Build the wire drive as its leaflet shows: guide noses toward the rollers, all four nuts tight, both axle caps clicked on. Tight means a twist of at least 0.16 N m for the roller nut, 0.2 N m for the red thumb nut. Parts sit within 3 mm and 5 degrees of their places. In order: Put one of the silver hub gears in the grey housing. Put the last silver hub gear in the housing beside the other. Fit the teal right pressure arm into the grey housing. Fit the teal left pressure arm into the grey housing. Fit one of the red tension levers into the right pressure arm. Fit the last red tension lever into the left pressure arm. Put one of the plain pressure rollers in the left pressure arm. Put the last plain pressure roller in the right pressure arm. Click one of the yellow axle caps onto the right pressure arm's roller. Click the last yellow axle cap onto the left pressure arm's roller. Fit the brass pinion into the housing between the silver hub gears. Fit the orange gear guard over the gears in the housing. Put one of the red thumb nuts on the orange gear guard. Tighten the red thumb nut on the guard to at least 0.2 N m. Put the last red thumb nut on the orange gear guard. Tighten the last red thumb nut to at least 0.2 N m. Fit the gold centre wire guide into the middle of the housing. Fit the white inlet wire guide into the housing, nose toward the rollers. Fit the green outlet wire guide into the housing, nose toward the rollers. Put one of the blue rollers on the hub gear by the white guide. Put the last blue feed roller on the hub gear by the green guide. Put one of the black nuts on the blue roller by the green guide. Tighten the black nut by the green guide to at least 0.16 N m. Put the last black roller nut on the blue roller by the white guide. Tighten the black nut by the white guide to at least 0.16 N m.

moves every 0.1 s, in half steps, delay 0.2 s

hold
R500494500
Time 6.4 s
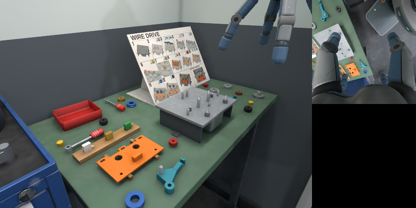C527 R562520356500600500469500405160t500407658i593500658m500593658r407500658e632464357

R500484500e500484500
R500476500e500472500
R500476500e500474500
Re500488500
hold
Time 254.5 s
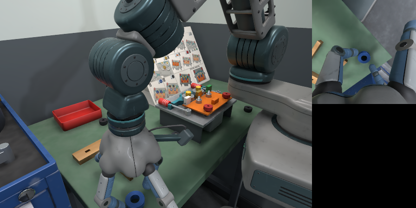C527 R490585316500600500432500426051t500465658i624500638m500535657r375500638e534476353

Rt500506500m500495500
Rt500506500m500494500
Rt500506500m500494500
Rt500506500m500495500
Rt500502498m500496498r501500501
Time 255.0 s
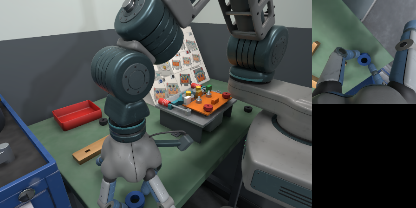C527 R490587316500600500432500426038t500473658i624500638m500529658r375500638e533477352

Rt500505497i498500502m500491496r504500504
Rt500508496i494500505m500487494r507500506
Ri493500506
R500494500i493500506r507500505
R500480500i493500505r507500505
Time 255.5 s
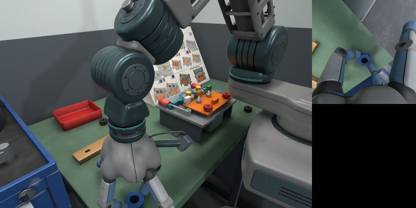C527 R490588316500600500432500426035t500474657i621500641m500528657r380500642e533477352

R504466507i493500505r507500505
R512460521i493500505r507500505
R523454540i493500505r507500505
R537450560i493500505r507500504
R547450578r507500504
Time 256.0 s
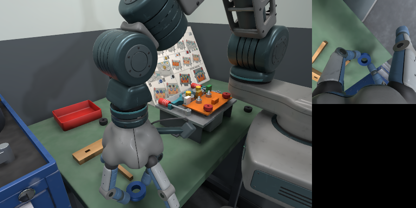C527 R492581318500600500432500426035t500474657i611500649m500528657r390500649e536474355

R552450587i498500501r507500504
R555452590i502500499r507500503
R556456591
R557462593i500500499r504500502
R556466594i501500499
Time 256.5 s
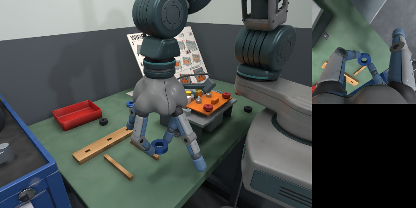C527 R506567341499600499432499426035t500474657i607500651m500528657r401500655e558463375

R557468596
R557468596i496500502
R557470596
R557472596
R557480593i495500502
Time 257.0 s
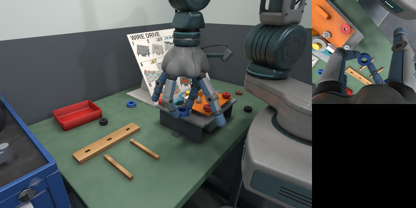C527 R519560363499600499433499426035t500474657i606500652m500528657r403500656e577460386

R553492588
R542502572i495500502
R528508549
R516506528
hold
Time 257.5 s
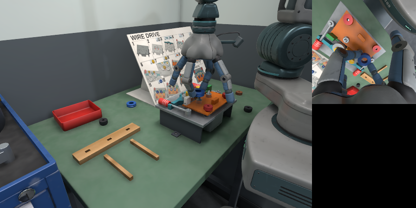C527 R533557385500600499432499426035t500474657i599500655m500528657r403500656e597460390

hold
R500500500
hold
hold
R500506500
R500512500
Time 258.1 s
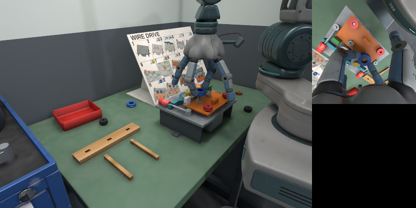C527 R534558387500600500432500426035t500474657i598500655m500528657r403500656e599460390

R500514500
R500512500
R497512500
R500512500
R500512500
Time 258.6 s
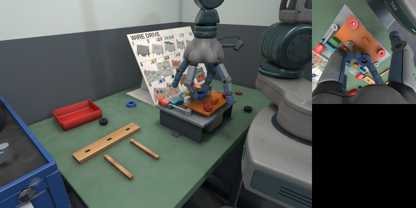C527 R534560387500600500432500426035t500474657i598500655m500528657r403500656e597460390

R500512500
R500512500
R500512500
hold
R500502500
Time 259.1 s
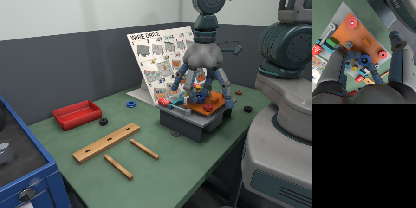C527 R534563387500600500432500426035t500474657i598500655m500528657r403500656e595460390

hold
hold
hold
R500504500
R500508500t500506498m500491497
R500508500t500502499m500497499
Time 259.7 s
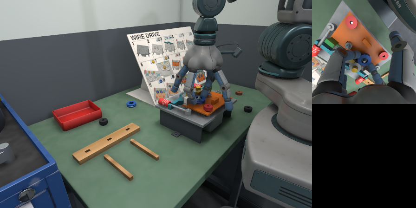C527 R534565387500600500432500426035t500474657i598500655m500528657r403500656e594460390

Rt500499500m500501500
Rt500497500m500503500
Rt500496500m500504500
hold
Rt500496500i502500499m500503500r498500499
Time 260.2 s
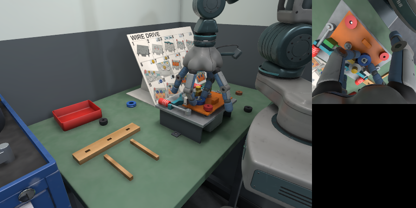C527 R534565387500600500432500426038t500472657i598500655m500530657r403500656e594460390

Rt500496501m500503501
R500494500t500496501m500503501
R500480500m500503501
R498462501i507500496m500501500r492500496
R497448503500504500500i513500493r485500491
R487452506499514498500i519500488r485500491
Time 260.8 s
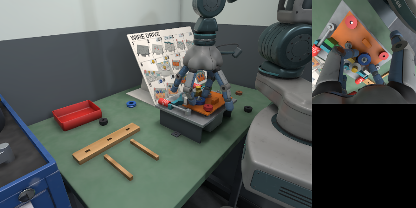C527 R534564387500600500432500426047t500467657i599500655m500533657r401500655e595460390

R472472516499530496500i516500489r486500490
R454492526499550493500i511500492r488500490
R437500534501568492500i507500494r491500492
R430500541502578490500i505500496r494500495e414508510
R427500543505582491500
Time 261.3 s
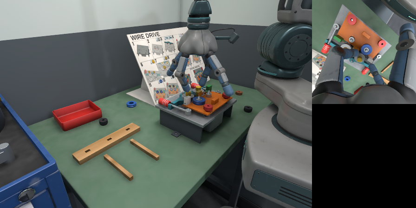C527 R527555391503600499415502447048t500467658i620500641m500533657r381500642e588460390

R428502545505584491500
R424500543506584492500r499500499
R424502543508584491500
R427500543511582491500
R424502543512582490500
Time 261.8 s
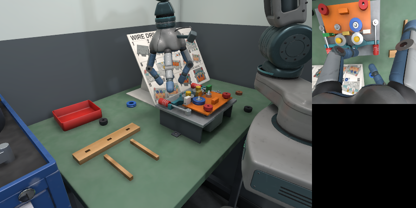C527 R508555403511599497403512519048t500467658i624500638m500533657r376500638e565465394

R424506543512582490500
R428518542514584491500
R431534542515584493500
R435552541516584494500
R438570542517584496500
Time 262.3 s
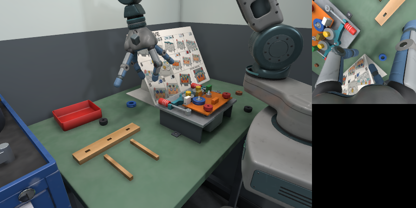C527 R491556413518598496438515577048t500467658i624500638m500533657r376500638e546471397

R444578539516578497500
R452574533514568498500e443552519
R464558525513552500500e462544514
R477536516510534502500
R486520509506518500500
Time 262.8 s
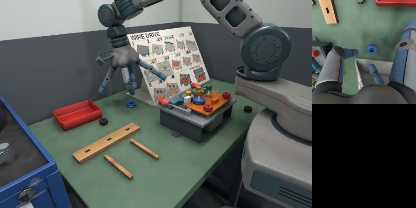C527 R476573423521598494505505600048t500467658i624500638m500533657r376500638e526484402

hold
hold
R501500502501500502500
hold
hold
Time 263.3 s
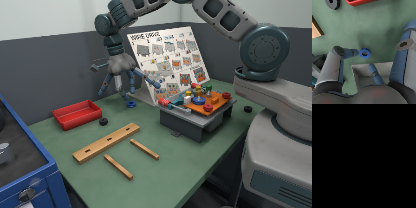C527 R473578425520598495522500598048t500467658i624500638m500533657r376500638e522488403

hold
R502512499
R502526499
R503534500
R503534500
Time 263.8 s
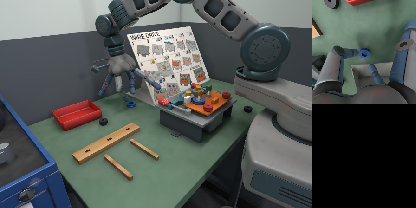C527 R473580425520598496522500598048t500467658i624500638m500533657r376500638e522488403

R503530500
R502524499t500505500m500496500
R502514499
R502506499t500505500m500496500
Rt500505500m500496500
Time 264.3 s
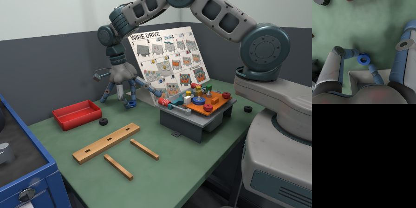C527 R473587425519598496522500598042t500470658i625500637m500531657r376500638e520491404

Rt500505500m500496500
Rt500501500m500499500
Rt500503498i499500501m500495498r501500501
Rt500506497i496500504m500491496r503500503
Rt500508497i493500507m500487495r506500505
Rt500508497m500488495r507500506
R500496500i493500506r507500505
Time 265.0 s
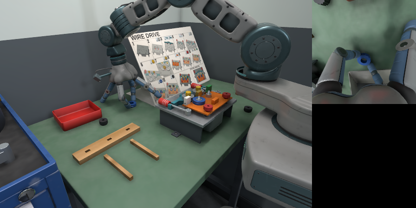C527 R473587425519598496522500598036t500473657i625500637m500528657r377500639e521491404

R502482499i492500506r507500505
R502464493i493500506r507500505
R502448480500502497500t500505498i493500505m500492497r507500505
R506434461502506499500t500503499i493500505m500495498r506500504
R512424443502510499500i493500505r505500504
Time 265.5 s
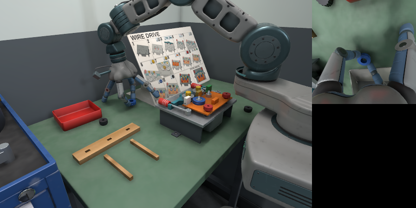C527 R473584425519598496522500598035t500474657i617500644m500528657r387500646e521489404

R534424440500512500500t500504499i493500504m500493498r505500503
R562436450500516500500t500505498i494500504m500491497r505500503
R588450465500520500500t500506497i494500503m500490496r505500502
R604462475497522500500t500507497i493500504m500489496r505500503e602450497
R611468480497522500500t500507497m500488495r505500503e608456501
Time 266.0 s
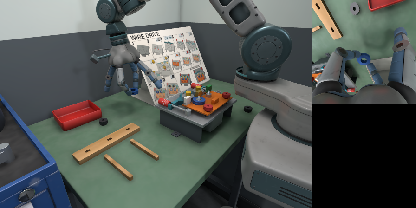C527 R482565412518598495532498595035t500473657i607500651m500528657r396500652e537472396

R616470483497522500500i494500503r504500502e611460498
R616470483497522500500r503500501
R614472483497522500500
R614474483496522498500
R615476482496522498500
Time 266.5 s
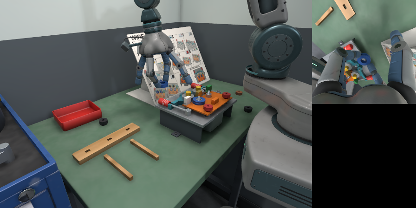C527 R508558407516598492548500588035t500474657i599500655m500528657r402500655e561464395

R613488478497520497500
R604506475499520498500
R582518476500516497500
R553520482500510497500
R528514490
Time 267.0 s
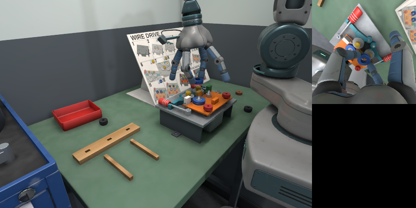C527 R536554401513598488564501577035t500474657i598500655m500528657r402500655e589460389

R510508497499502498500
hold
R500500500
hold
hold
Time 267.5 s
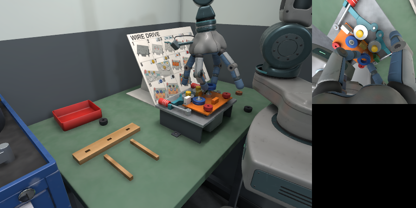C527 R543558398514598487567500574035t500474657i598500656m500528657r402500655e595460387

R500504500500500497500
R500510500502500496500
R500514500502500496500
R500514500
R500512500e493500511
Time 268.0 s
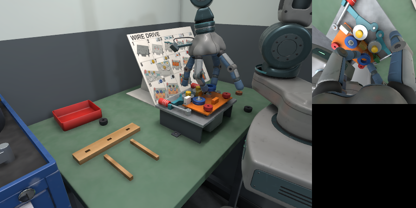C527 R543559398516598488567498574035t500474657i598500656m500528657r402500655e594460388

R500512500e496500511
R502512499e496500508
R500512500
R500510500
R501510502
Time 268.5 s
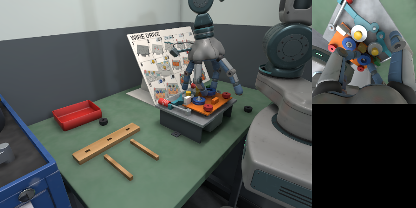C527 R544562398517598488567498574035t500474657i598500656m500528657r402500655e591460390

R500508500
hold
hold
hold
R500504500
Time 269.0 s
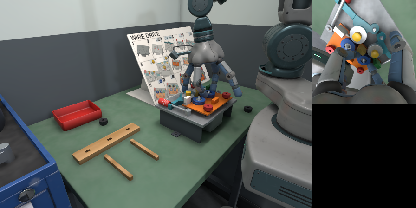C527 R543564398517598488567498574035t500474657i598500656m500527657r402500655e590460390

R500508500t500505498m500490496
R500508500t500502500m500497499
Rt500499500m500501500
Rt500496500m500503500
hold
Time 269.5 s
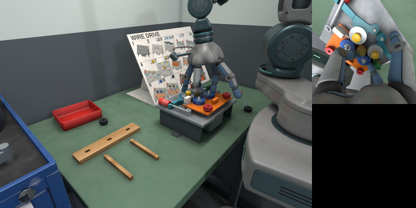C527 R543565398516598488567498574036t500474657i598500656m500529657r402500655e589460390

hold
Rt500497501m500501500
Rt500497501
R500494500
R500482500t500496502
R502472499503500503500t500497501
R502470499508500509500t500499500i511500494r489500494
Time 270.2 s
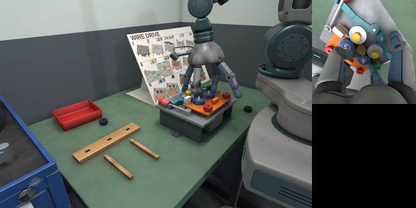C527 R544564398516598488567498574043t500469657i598500656m500531657r402500655e591460390

R502470499510500515500i517500490m500501500r485500491
R502470499514500520500i520500487r481500488
R502474499513500518500t500499500i515500489r484500489e566504497
R502482499510500512500i510500492r488500492
R502490499506500508500i506500495
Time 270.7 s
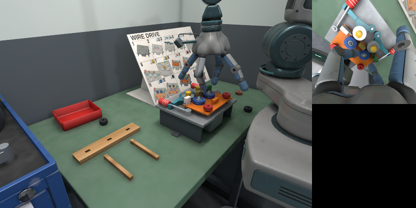C527 R543557398505600496568499574045t500468657i615500645m500532657r386500646e602461387

Ri504500497r496500497
Rr498500498
Ri501500499
hold
Rm500501501
